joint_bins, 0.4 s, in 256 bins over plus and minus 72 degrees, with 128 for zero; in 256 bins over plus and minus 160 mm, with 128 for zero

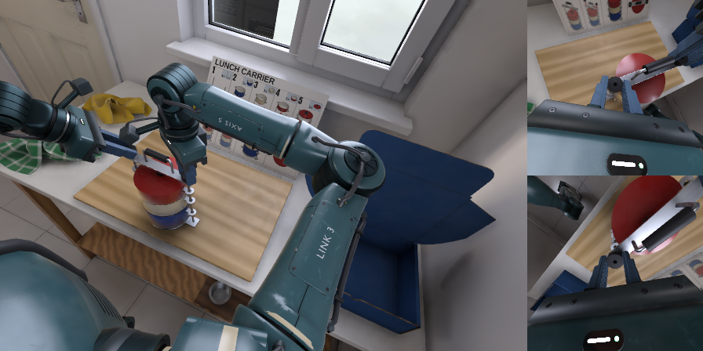R joints 97 24 -85 102 -82 97 -57, 416 -52 960, 1 -1 -100, 70 71 0, 26. L joints 118 55 -117 128 -105 39 36, 450 98 966, 48 -51 -71, -74 -68 -2, 25. Torso joints 315. Base. Camera 74 -215 1387, 67 -1 -74, 15 -98 14

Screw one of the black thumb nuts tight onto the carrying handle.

132 128 123 128 132 124 212 47 128 128 128 128 128 128 128 41 128 128 128 128
